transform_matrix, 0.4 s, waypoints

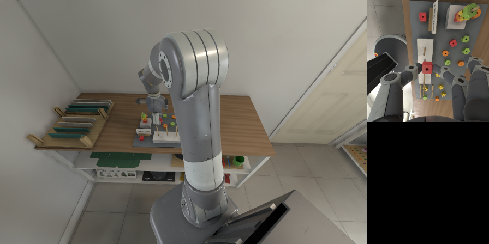R 535 -62 194, 1 -1 -100, 81 -59 1, 21, tips 0 -25 176, 30 94 176, 0 20 178, -30 94 176. Base. Head -33 49. Camera 5 114 789, 55 -36 -75, -55 -84 0
matrix: 0.586 0.810 0.005 0.535 0.810 -0.586 -0.006 -0.062 -0.001 0.008 -1.000 0.194; gripper: 0.021; thumb: 0.000 -0.025 0.176; index: 0.030 0.094 0.176; middle: 0.000 0.020 0.178; ring: -0.030 0.094 0.176
base: 0.000 0.000 0.000
head: -0.578 0.854

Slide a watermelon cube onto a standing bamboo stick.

matrix: 0.585 0.811 0.000 0.534 0.811 -0.585 -0.001 -0.045 -0.001 0.001 -1.000 0.199; gripper: 0.007; thumb: 0.000 -0.018 0.174; middle: 0.000 0.009 0.174
base: 0.001 0.000 0.000
head: -0.577 0.854
